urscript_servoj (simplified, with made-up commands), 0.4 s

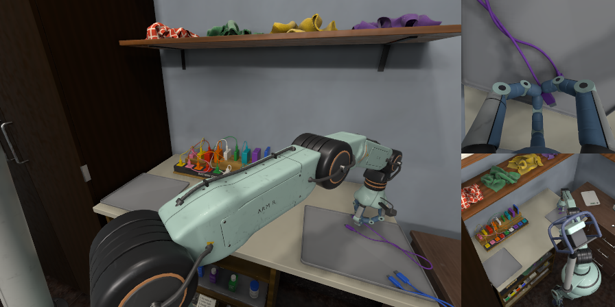R joints 34 70 35 3 70 -121, 572 -399 28, 0 1 -100, 8 100 1, 4, tips 0 -3 132, 13 6 132, -11 5 132. Torso joints 309. Base. Camera -150 -185 551, 85 35 -40, 38 -93 0
servoj([0.6014, 1.2226, 0.6194, 0.0604, 1.2284, -2.1082])
rq_move(248)
set_thumb([0.000, -0.003, 0.132])
set_index([0.013, 0.006, 0.132])
set_middle([-0.011, 0.005, 0.132])
set_torso([0.309])
set_base([0.000, 0.000, 0.0000])

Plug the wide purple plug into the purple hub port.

servoj([0.6036, 1.1855, 0.6186, 0.0599, 1.2671, -2.1081])
rq_move(255)
set_thumb([0.000, 0.000, 0.130])
set_index([0.007, 0.004, 0.130])
set_middle([-0.006, 0.004, 0.130])
